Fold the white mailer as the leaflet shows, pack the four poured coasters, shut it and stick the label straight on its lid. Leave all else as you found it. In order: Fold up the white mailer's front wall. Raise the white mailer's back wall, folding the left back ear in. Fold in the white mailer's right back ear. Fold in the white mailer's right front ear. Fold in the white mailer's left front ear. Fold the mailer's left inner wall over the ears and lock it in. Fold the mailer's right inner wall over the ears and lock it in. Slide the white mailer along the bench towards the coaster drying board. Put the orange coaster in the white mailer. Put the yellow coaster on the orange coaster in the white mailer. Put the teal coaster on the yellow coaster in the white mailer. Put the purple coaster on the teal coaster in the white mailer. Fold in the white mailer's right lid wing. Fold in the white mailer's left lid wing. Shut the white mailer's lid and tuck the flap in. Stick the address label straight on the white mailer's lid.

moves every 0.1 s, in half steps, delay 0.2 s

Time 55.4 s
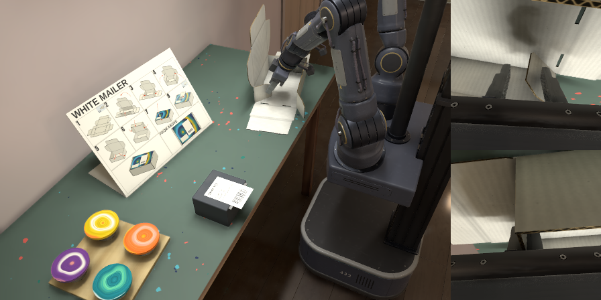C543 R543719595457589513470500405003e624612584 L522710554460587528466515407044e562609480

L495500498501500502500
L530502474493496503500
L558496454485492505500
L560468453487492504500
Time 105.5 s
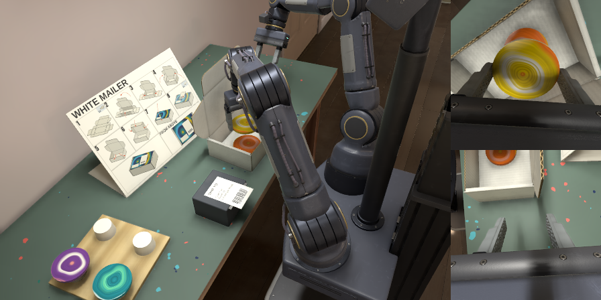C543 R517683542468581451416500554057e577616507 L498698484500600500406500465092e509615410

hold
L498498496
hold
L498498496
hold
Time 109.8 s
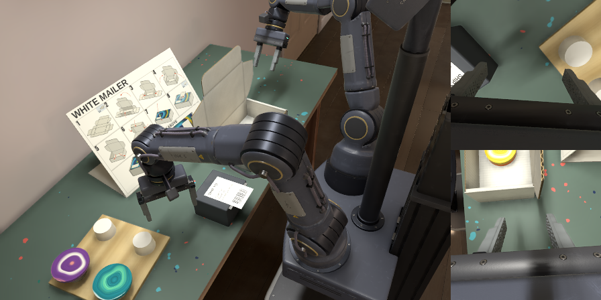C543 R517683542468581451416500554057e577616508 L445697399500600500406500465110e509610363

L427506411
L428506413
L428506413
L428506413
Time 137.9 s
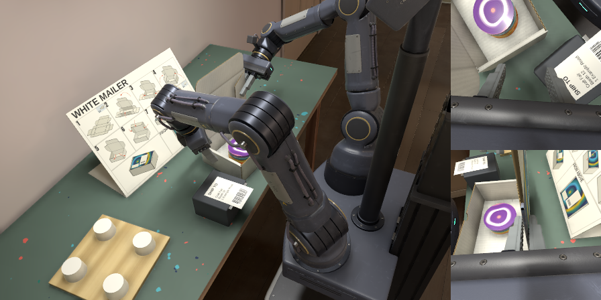C543 R494683505446550432422500563008e579613503 L472687444533592522530512405058e505610378

L468490502502464486500
L469488504504466485500
L465488506504466485500
L462490510502464486500
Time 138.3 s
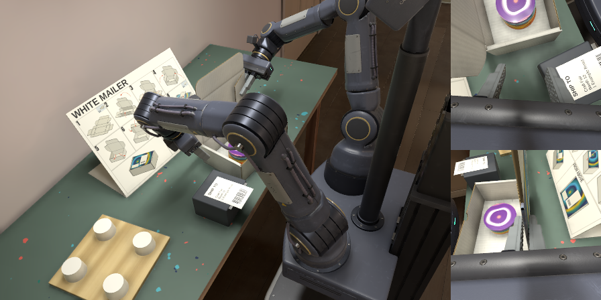C543 R494683505446550432422500563008e579613503 L465685444536587533555508417058e502611378

L455492518501464484500e479510526
L447492528502470486500
L434498548502480490500
L433502564501490497500
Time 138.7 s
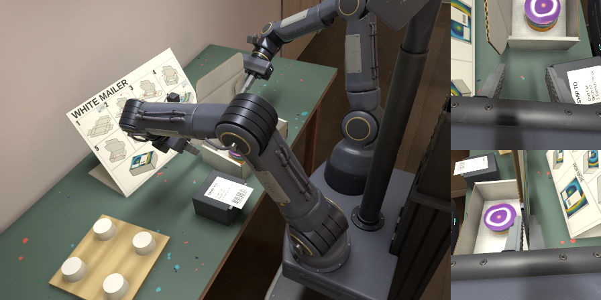C543 R494683505446550432422500563008e579613503 L456683448537582543575502433058e499613381

L468504580
L510502580
L539494539503500501500
L552490497507500496500
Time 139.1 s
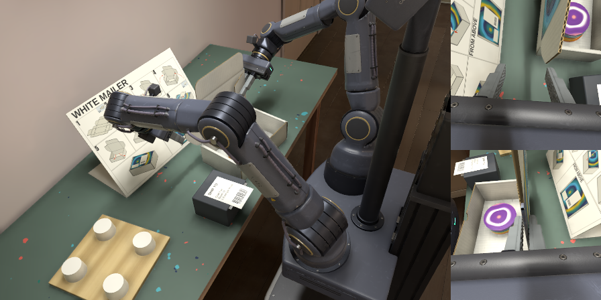C543 R494683505446550432422500563008e579613503 L446684462536581546579499439058e490619393

L565490483512500492500
L570492488513500491500
L571494503518498487500
L565494510521498483500
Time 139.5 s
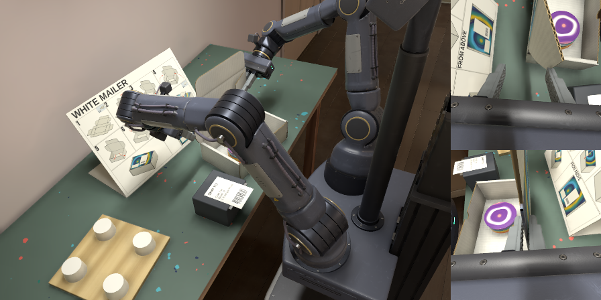C543 R495682507445550433423500563008e579613503 L455683461538579548578500438058e494616390

L542494508514500488500
hold
L504498500
hold
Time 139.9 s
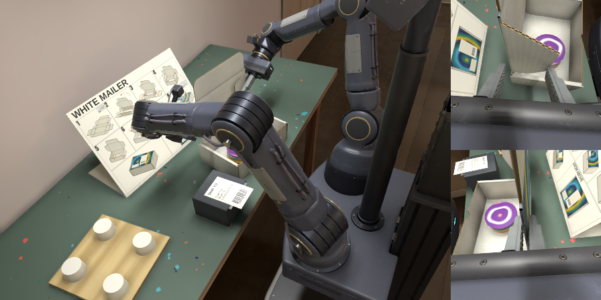C543 R494683505446550432422500563008e579613503 L465682463544570556579500438058e497614384

L505500502503500496500
L520500519511498490500
L534500537519498484486
L535498545523500484500
L535498549522502485466
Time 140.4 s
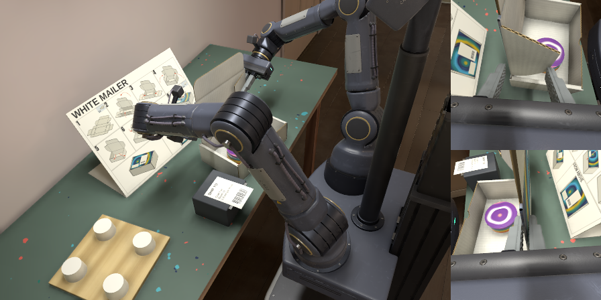C543 R494683505446550432422500563008e579613503 L467682465546567559579500439058e496614384

L536498551516504488500
L515500535510500493460
L508498525506500495466
L503498519
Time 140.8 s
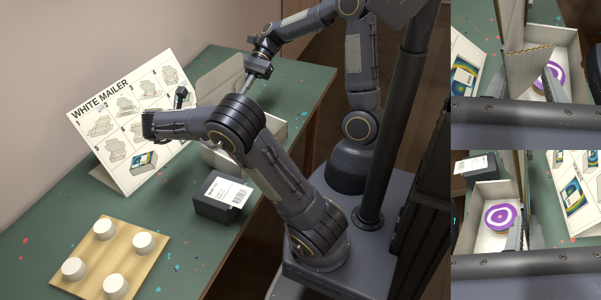C543 R494683506446550432422500562008e579613503 L472682474552553567579500439040e493616387

hold
hold
L504500505
hold
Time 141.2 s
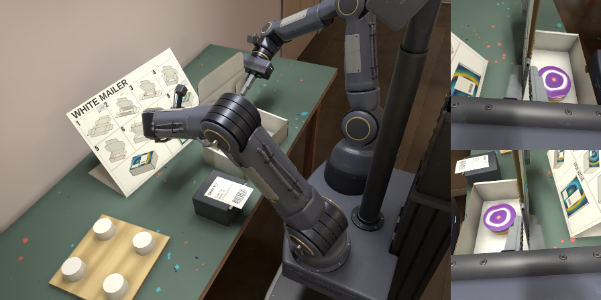C543 R495683506447550432421500562008e579613503 L472682478554550568579499438009e491617389

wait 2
R507498492500502500526 L504498503
R520498495500500500536 L504498500
R534498506
R542498522
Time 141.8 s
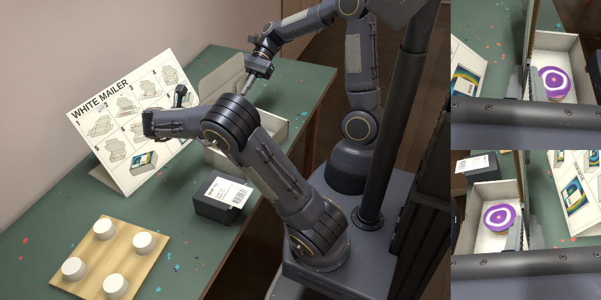C543 R496683506446550432422500562008e579613503 L473682478555550567578499437009e491617389

R547490546
R539476561498500501518 L488498495501494502500
R507454555491502500500
R476432538483502502487
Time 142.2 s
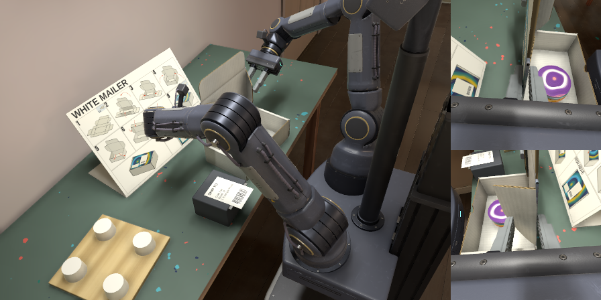C543 R503681512446550432422500562041e582613503 L473682478554550567578499438008e491617389

R460422522479500502500
R457418512477502503486
R461424488477502503500
R463424465477502503500
